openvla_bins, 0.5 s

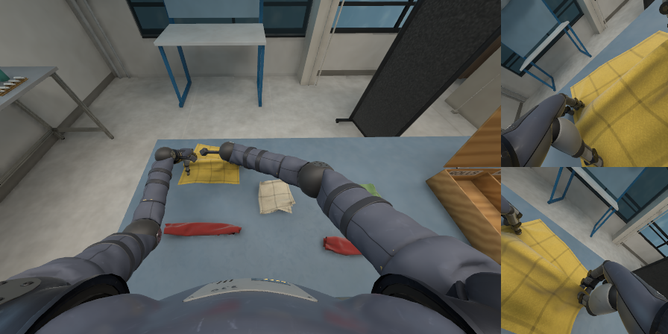R -87 -26 818, 0 58 81, 4 -81 58, 0, tips 17 44 122, 22 58 125, 4 58 125, -13 53 122, -28 55 109. L -308 -13 874, 0 58 82, -11 81 -58, 96, tips 15 8 124, 21 -103 125, 4 -107 124, -13 -101 122, -28 -100 104. Base. Head 0 54. Camera 715, 0 -58 -81

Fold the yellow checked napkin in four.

128 128 128 128 128 128 0 128 128 128 128 128 128 128 128 128 128 128 128 128 128 128 128 128 128 128 128 128 182 128 114 130 128 135 129 128 131 129 128 131 127 128 130 129 128 128 128 128 128
